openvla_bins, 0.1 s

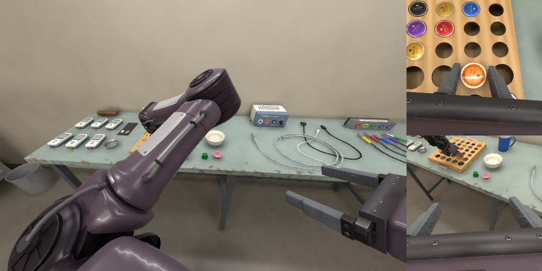R 206 91 253, -43 -5 90, 87 -29 40, 110. L -156 20 745, 13 24 96, 98 11 -16, 44. Camera 519, 0 -80 -60

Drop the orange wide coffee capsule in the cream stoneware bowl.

128 128 128 128 128 128 255 128 125 126 128 128 128 93
